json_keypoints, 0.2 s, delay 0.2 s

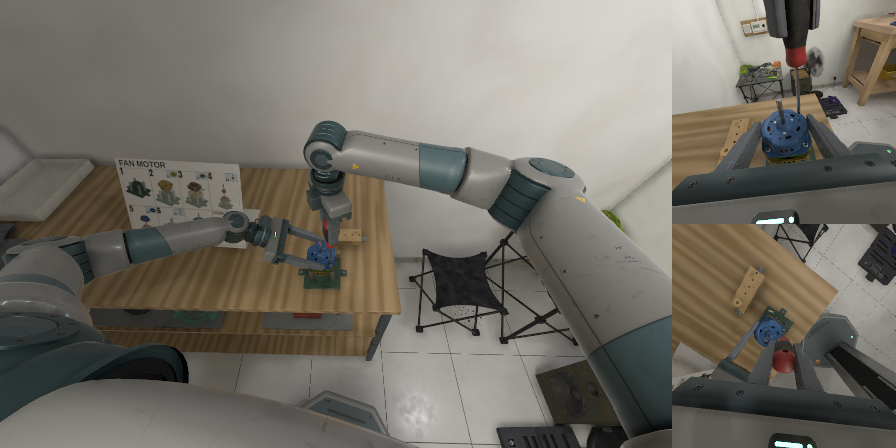R 509 150 1112, 0 0 -100, -76 -65 0, 31. L 531 188 973, 23 -85 -47, -97 -26 0, 83. Base. Head 16 51. Camera 130 25 1643, 61 18 -78, 28 -96 0
{"right": {"points": [508.4, 150.5, 1232.0, 527.9, 166.8, 1112.0, 489.2, 133.4, 1112.0]}, "left": {"points": [503.7, 290.9, 1028.8, 481.3, 175.3, 972.7, 580.4, 201.5, 972.9]}, "base": [0.0, 0.0, 0.000], "head": [0.283, 0.883]}

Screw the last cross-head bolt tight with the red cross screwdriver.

{"right": {"points": [510.0, 150.0, 1233.0, 507.2, 159.7, 1113.0, 511.6, 140.0, 1113.0]}, "left": {"points": [503.6, 290.8, 1028.9, 486.3, 176.5, 972.5, 575.7, 200.3, 972.8]}, "head": [0.285, 0.883]}
